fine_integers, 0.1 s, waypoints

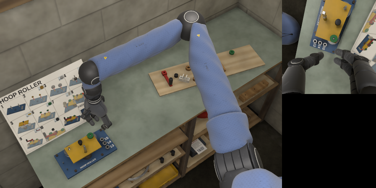R 567 -614 125, 1 1 -100, 77 -64 0, 31, tips 0 -28 176, 15 27 178, -15 26 178. Base. Camera 376 228 1407, 0 -62 -79, -100 3 -2
56658,-61420,12463,-28461,-13280,-164,3147,0,-2751,17646,1517,2677,17814,-1517,2615,17786,0,0,0

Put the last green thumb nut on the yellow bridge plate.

54802,-62776,12311,-28450,-13331,-49,3189,0,-2727,17645,1517,2707,17826,-1517,2631,17775,3,3,-1
